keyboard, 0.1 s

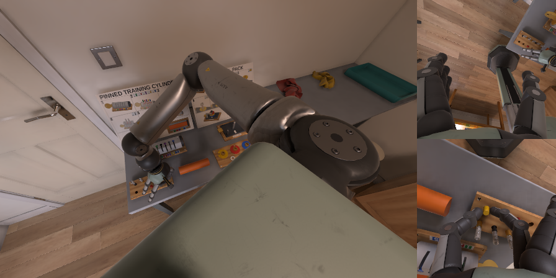R -202 660 212, 1 100 0, -66 1 -75, 11, tips 0 -16 145, 23 102 129, 0 13 147, -23 102 129. L -504 263 16, 0 100 0, 75 0 66, 126, tips 0 76 145, 23 -74 147, 0 -74 147, -23 -74 147. Base. Head -41 56. Camera 693, 0 83 56, 100 0 0

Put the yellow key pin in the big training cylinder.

R> x5 thumb 0 -2 0
